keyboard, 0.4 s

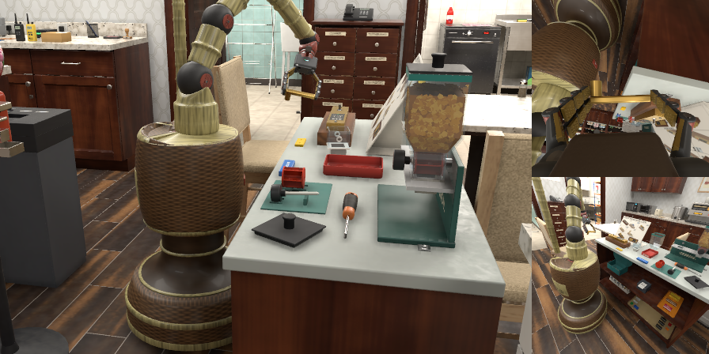R 139 398 2155, -17 70 -69, 98 20 -3, 115. Base. Camera 1241, 0 33 94, 100 0 0

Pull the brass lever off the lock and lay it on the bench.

> d59 r12 s51 k12 e1 j2 x9
